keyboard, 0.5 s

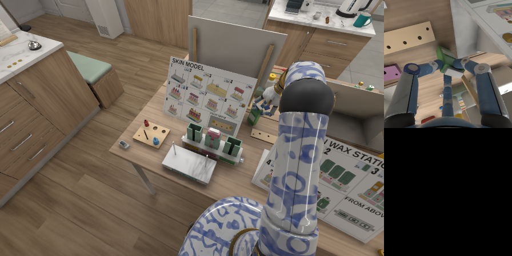R 328 615 548, -20 97 15, -38 -22 90, 24, tips 0 -20 145, 18 10 145, -17 9 146. Base. Camera 732, 0 81 58, 100 0 0

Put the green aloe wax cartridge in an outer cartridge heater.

> r19 x15 middle 1 1 0
